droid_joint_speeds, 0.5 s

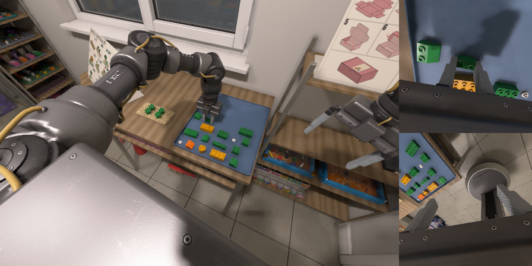R joints 135 22 -130 115 -41 32 -157, 468 -131 286, -5 21 -98, -32 -93 -18, 110. L joints 88 25 -113 70 -67 7 -40, 608 277 23, 0 0 -100, 6 -100 0, 30. Torso joints 712. Camera 115 38 621, 53 31 -79, 51 -86 0

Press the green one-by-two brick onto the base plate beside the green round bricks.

[0.00, 0.00, 0.00, 0.00, 0.00, 0.00, 0.00, 0.00, 0.19, 0.25, 0.01, 0.22, -0.12, 0.06, -0.18, 1.00, 0.000]
